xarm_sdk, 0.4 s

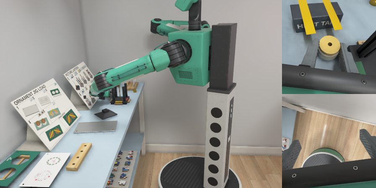R 229 -548 306, 30 -20 -93, -66 -75 -6, 110. L 721 51 26, 15 -85 -51, -98 -18 0, 36. Base. Camera -455 1359 637, 52 -78 -33, -84 -54 -5
right.set_servo_cartesian([229.2, -547.9, 306.1, -176.6, -20.8, -42.5])
right.set_gripper_position(850)
left.set_servo_cartesian([720.7, 50.9, 25.6, 179.6, -59.7, -79.2])
left.set_gripper_position(278)
base.move(0.0, 0.0, 0.0)

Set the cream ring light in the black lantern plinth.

right.set_servo_cartesian([228.9, -547.5, 306.4, -176.6, -20.7, -42.5])
left.set_servo_cartesian([718.9, 66.1, 95.1, 179.6, -59.9, -84.5])
left.set_gripper_position(201)
base.move(0.1, 0.1, 0.0)
